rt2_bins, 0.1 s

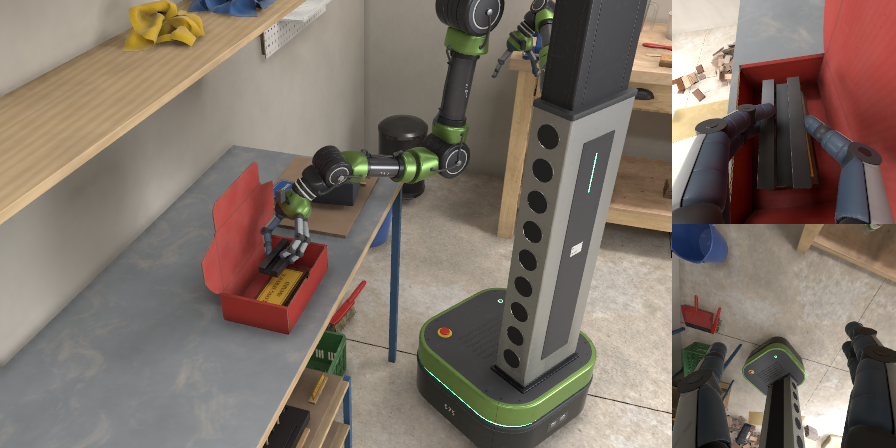R 483 -462 125, 4 -3 -100, -51 -86 0, 126, tips 0 -75 146, 12 74 147, -12 74 147. L 83 774 113, -41 64 -64, 89 42 -15, 36, tips 0 29 144, 12 -18 144, -12 -30 147. Base. Camera -1025 1384 1026, 68 -48 -55, -58 -81 -2

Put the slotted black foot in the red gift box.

0 128 128 128 128 128 128 0 128 128 128 128 128 128 128 128 128 128 128 128 128 128 128 212 128 128 128 128 128 128 128 128 128 128 128 128
